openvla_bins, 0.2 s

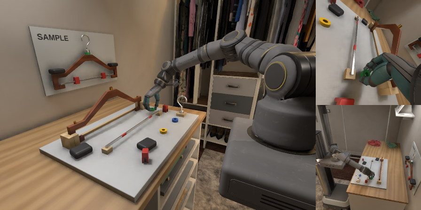R -29 17 797, 1 95 32, -88 16 -45, 19, tips 13 22 105, 18 53 105, 4 55 106. Base. Camera 1166, 0 -94 -33

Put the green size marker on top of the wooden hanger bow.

116 105 112 122 153 136 15 128 128 128 128 128 128 128 128 128 128 128 128
